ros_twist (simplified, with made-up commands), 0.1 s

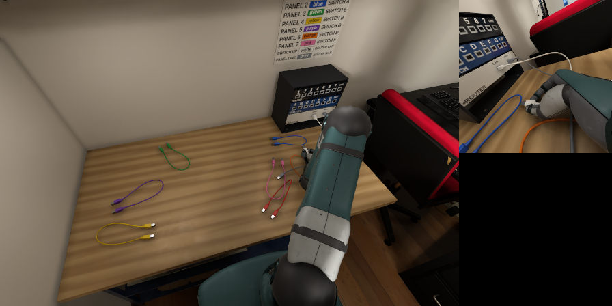R 570 -366 814, 91 1 -41, 1 -100 0, 1, tips 16 36 124, 16 59 125, 7 44 68. Base. Head -15 49. Camera 16 153 1562, 64 -17 -75, -26 -97 0

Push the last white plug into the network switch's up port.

twist: {linear: {x: -0.062, y: -0.050, z: 0.181}, angular: {x: 0.07, y: 0.10, z: -0.11}}
gripper: {position: 0.000}
thumb: {thumb_x: 0.000, thumb_y: 0.000, thumb_z: 0.000}
index: {index_x: 0.000, index_y: 0.000, index_z: 0.000}
middle: {middle_x: 0.000, middle_y: 0.000, middle_z: 0.000}
cmd_vel: {linear: {x: 0.000, y: 0.000}, angular: {z: 0.00}}
head: {pan: 0.00, tilt: 0.00}
